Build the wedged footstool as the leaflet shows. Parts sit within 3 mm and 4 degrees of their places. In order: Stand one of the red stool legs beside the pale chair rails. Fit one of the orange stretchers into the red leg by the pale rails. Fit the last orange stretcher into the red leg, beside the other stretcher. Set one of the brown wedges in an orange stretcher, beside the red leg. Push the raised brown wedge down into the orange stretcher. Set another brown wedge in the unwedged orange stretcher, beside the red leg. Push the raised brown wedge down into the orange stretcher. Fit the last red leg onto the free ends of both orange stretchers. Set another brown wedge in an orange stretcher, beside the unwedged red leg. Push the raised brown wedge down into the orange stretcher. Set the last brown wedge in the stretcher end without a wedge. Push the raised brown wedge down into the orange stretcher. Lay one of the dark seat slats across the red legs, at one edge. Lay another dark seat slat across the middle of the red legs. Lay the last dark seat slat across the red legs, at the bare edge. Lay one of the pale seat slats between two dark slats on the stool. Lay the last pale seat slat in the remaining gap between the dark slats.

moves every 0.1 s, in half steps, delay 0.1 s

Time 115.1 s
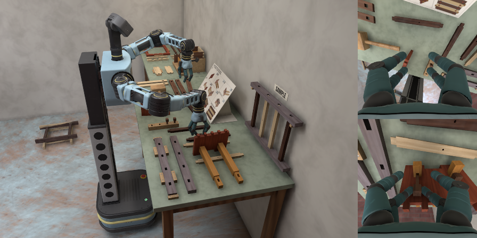C532 R528719568505598483596500528052t518466631i519534631m481514629r481485630e477646521 L510677664494599511545512411042t519529631i519471631m481471631r481529631e464628717

R498500500504496502500
R500502498506496502500
R500502498506496504500
R500506500506498502500
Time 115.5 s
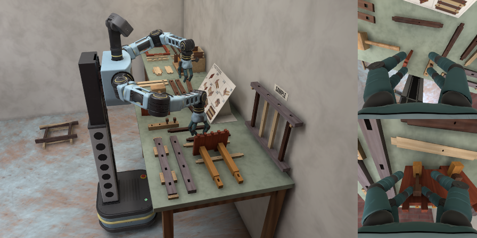C532 R528720568504599486595500530052t518466631i519534631m481514629r481485630e476646520 L510677664494599511545512411042t519529631i519471631m481471631r481529631e464628717

R498510500504498502500
R498518500
R496520500
R498516502
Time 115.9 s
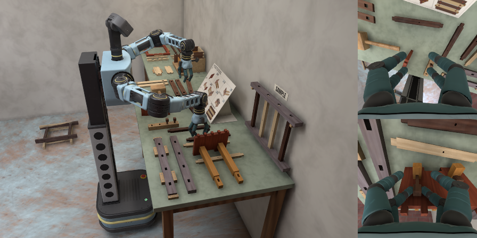C532 R528722568504599487595501531052t518466631i519534631m481514629r481485630e476647520 L510677664494599511545512411042t519529631i519471631m481471631r481529631e464628717

hold
hold
hold
hold
R496500500t500505500i500495500m500504502r500497501
